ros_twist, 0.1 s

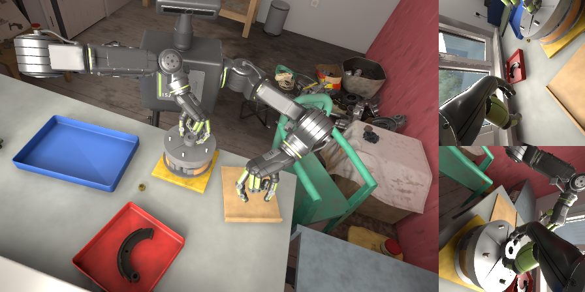R 327 47 143, 38 -13 -92, 34 94 1, 34, tips 16 22 125, 24 70 125, 6 70 125, -10 43 56, -22 41 51. L 540 215 173, 54 -1 -84, 2 100 0, 42, tips 15 -18 125, 24 -75 125, 7 -76 125, -10 -40 66, -22 -39 60. Base. Camera 853 12 733, -64 16 -76, 4 99 16

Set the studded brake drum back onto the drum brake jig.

right_twist: {linear: {x: 0.002, y: 0.002, z: -0.006}, angular: {x: 0.00, y: 0.00, z: 0.00}}
right_gripper: {position: 0.019}
right_thumb: {thumb_x: 0.000, thumb_y: 0.000, thumb_z: 0.000}
right_index: {index_x: 0.000, index_y: 0.000, index_z: 0.000}
right_middle: {middle_x: 0.000, middle_y: 0.000, middle_z: 0.000}
right_ring: {ring_x: 0.000, ring_y: 0.000, ring_z: 0.000}
right_little: {little_x: 0.000, little_y: 0.000, little_z: 0.000}
left_twist: {linear: {x: 0.000, y: 0.000, z: 0.000}, angular: {x: 0.00, y: 0.00, z: 0.00}}
left_gripper: {position: 0.042}
left_thumb: {thumb_x: 0.000, thumb_y: 0.000, thumb_z: 0.000}
left_index: {index_x: 0.000, index_y: 0.000, index_z: 0.000}
left_middle: {middle_x: 0.000, middle_y: 0.000, middle_z: 0.000}
left_ring: {ring_x: 0.000, ring_y: 0.000, ring_z: 0.000}
left_little: {little_x: 0.000, little_y: 0.000, little_z: 0.000}
cmd_vel: {linear: {x: 0.000, y: 0.000}, angular: {z: 0.00}}
